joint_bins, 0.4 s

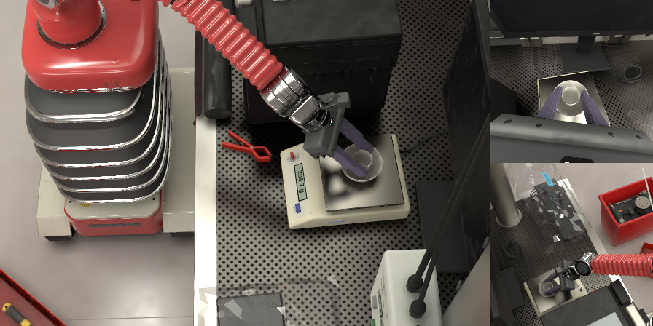R joints -51 41 78 32 28 -47, 484 684 128, 18 61 -77, 96 -28 0, 49. Camera 1271 473 1696, -45 -2 -89, 2 100 -4

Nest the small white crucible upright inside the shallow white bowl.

128 126 127 125 130 131 97
